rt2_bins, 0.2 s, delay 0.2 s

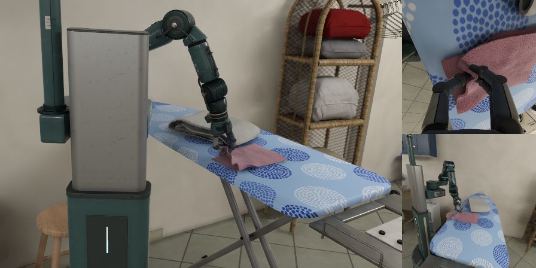R 147 -355 931, 15 -25 -96, 47 -83 29, 0, tips 0 -2 118, 10 6 121, -10 8 122. Camera -1167 -163 1385, 95 -8 -29, -6 -100 6

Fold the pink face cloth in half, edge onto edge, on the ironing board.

0 128 128 128 128 128 128 255 128 127 129 128 130 129 128 129 129
